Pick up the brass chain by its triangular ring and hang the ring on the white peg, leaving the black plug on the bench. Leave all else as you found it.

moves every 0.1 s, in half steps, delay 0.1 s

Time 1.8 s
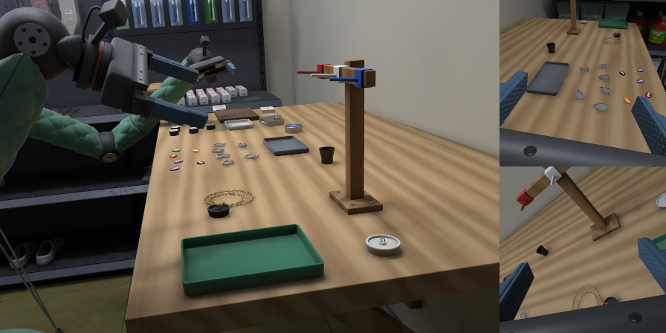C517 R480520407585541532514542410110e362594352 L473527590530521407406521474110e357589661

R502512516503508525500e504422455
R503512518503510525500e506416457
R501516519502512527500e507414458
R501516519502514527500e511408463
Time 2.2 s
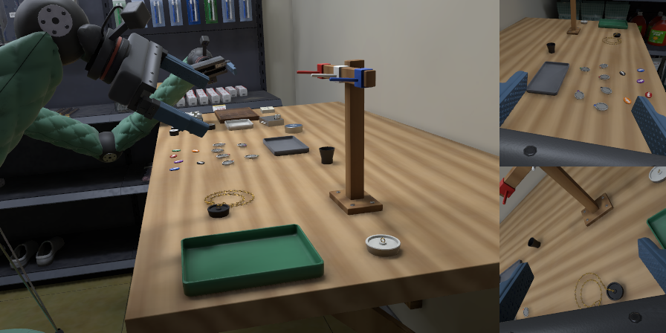C517 R481524410579555529501545411110e362579343 L473527590530521407406521474110e357589661

R501518519500514528500e514404466
R502520521500516526500e519404471
R502520521500518526500e519398473
R499522520498520527500e521398477
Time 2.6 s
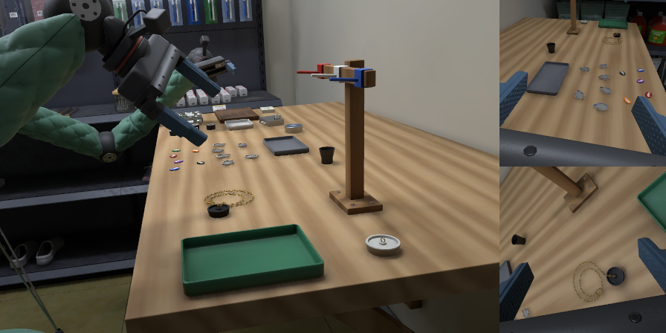C517 R482528414569569522483545412110e365561336 L473527590530521407406521474110e357589661

R497522520497520525500e523394482
R497522519495522526500e527394487
R497522519494522524500e535394497
R497524519494524522500e538398502
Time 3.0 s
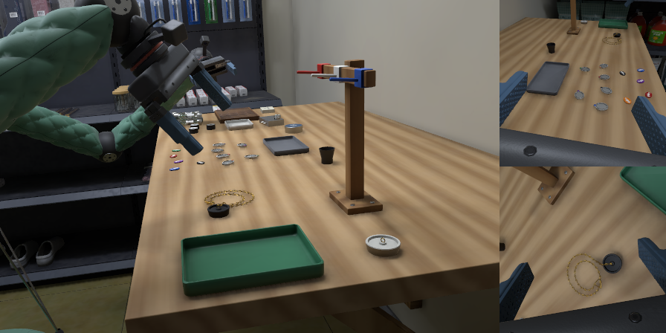C517 R482535419556583509459536416110e370536332 L473527590530521407406521474110e357589661

R497524520493524520500e539392506
R495524519491526521500
R495524519490526519500
R494524517490526517500
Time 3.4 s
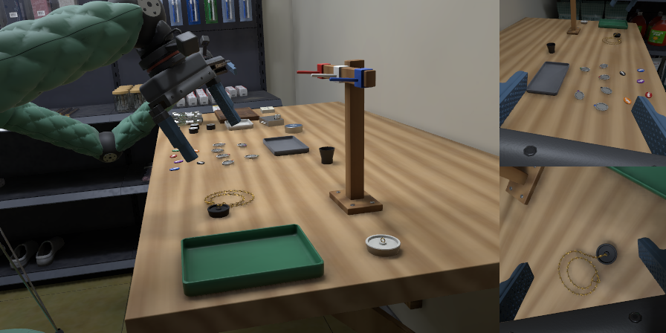C517 R482540422545589497442526423110e376522333 L473527590530521407406521474110e357589661

R494524517487526516500
R492522518486526514500
R492522518486526512500
R492522518487526510500
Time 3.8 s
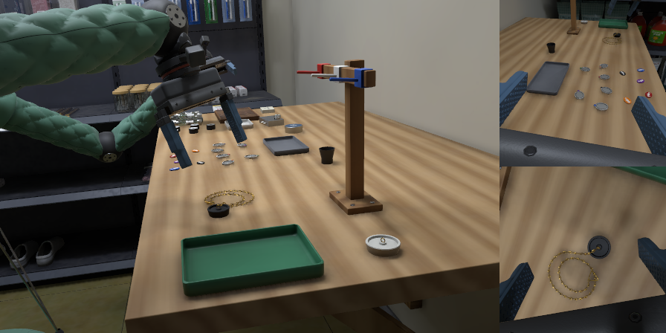C517 R481546426531593479425511435110e387501340 L473527590530521407406521474110e357589661

R491522516486526508500
R491518516485524506500
R491518516483522505500
R491518516484520504500
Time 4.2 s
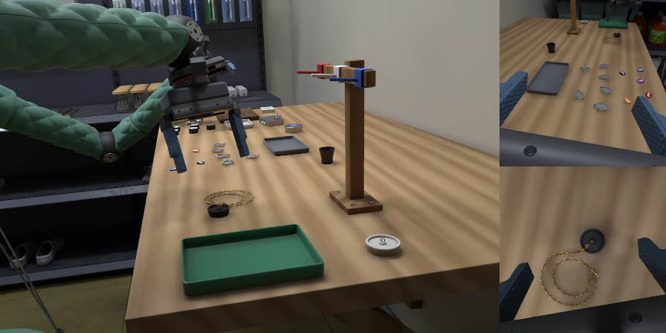C517 R480551429522592467415501448110e393490346 L473527590530521407406521474110e357589662

R491516516484520502500
R491516516486520502500
R493514516485518500500
R493514514485516500500e547456557
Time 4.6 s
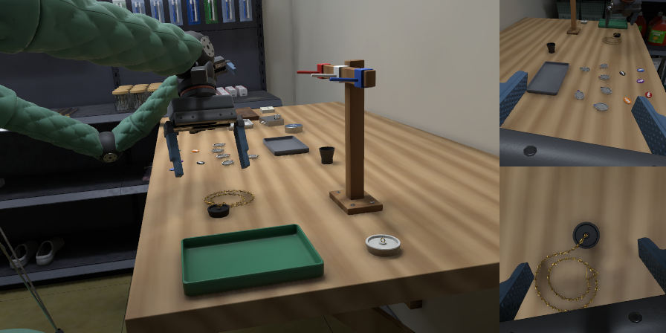C517 R479555432514587453408494461110e402480355 L473527591530521407406521474110e357589662

R493512514487516499500e544458556
R493510514487514499500
R492510512488512498500
R494508511488510498500
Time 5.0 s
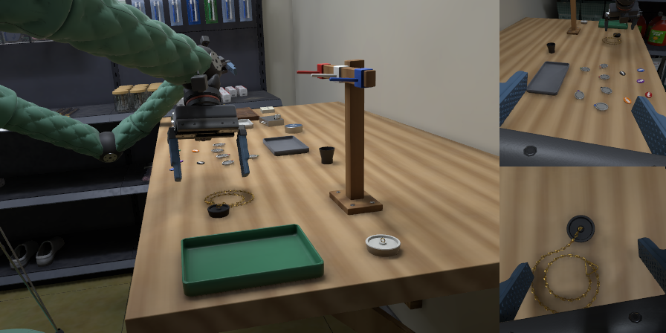C517 R478559435508582444404491473110e409472365 L473527591530521407406521474110e357589662

R493506509490508497500
R493504509490508497500
R495506509493508499500
R497504508493506499500e528488536
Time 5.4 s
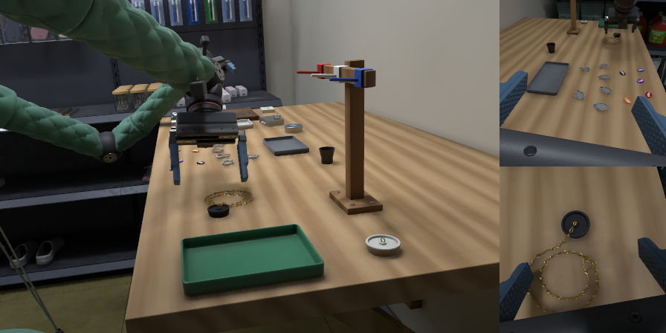C517 R477561437506577437402491480110e414469371 L473527590530521407406521474110e357589662

R496502506495504498500
R495500504495504498500
hold
hold
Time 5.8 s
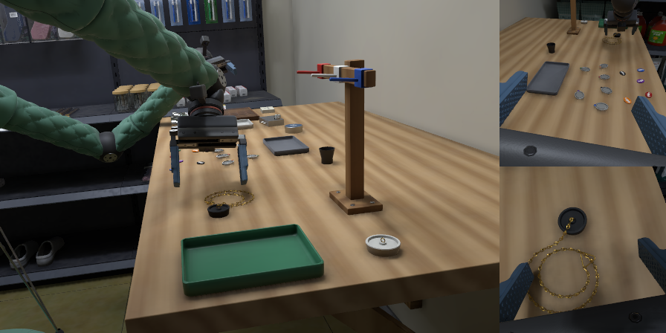C517 R477562438504575434402491484110e417467375 L473527591530521407406521474110e357589662

hold
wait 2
R496494501
R494492502
hold
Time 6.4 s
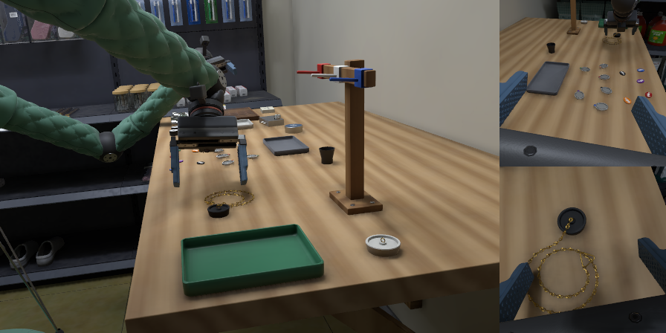C517 R477562438504574433402491484110e417467375 L473527590530521407406521474110e357589662

hold
hold
R498498501500500500497e511494517
R497500499e511486522
R497500499500498500500e509480522
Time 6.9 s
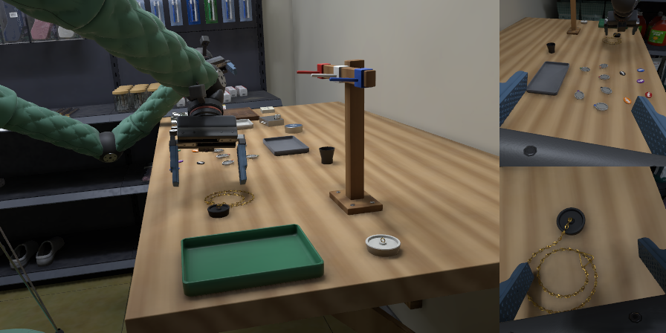C517 R477562438504574433402491484107e417466376 L473527590530521407406521474110e357589662

R497500497500498500497e509482522
R497500497e509484522
R499502496500498500497e509492518
R499502496
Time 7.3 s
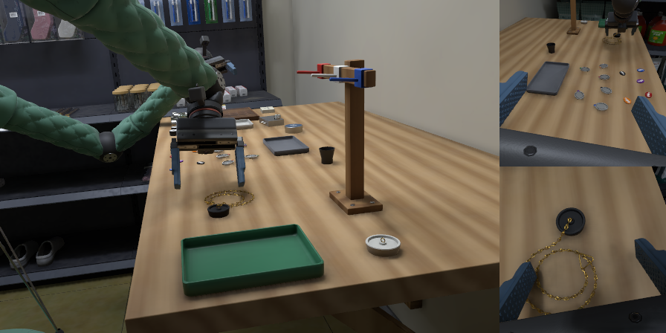C517 R476563438505574433402491483101e416462378 L473527590530521407406521474110e357589662

R497502497500498500497
R497500497
R497500497500498500497
R497502497
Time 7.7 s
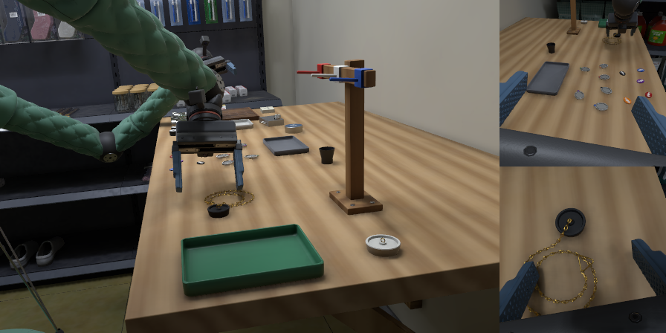C517 R476564437505574433402491482095e416462378 L473527590530521407406521474110e357589662

R497502497500498500497
R499502496
R499500496499498498497
R497502497
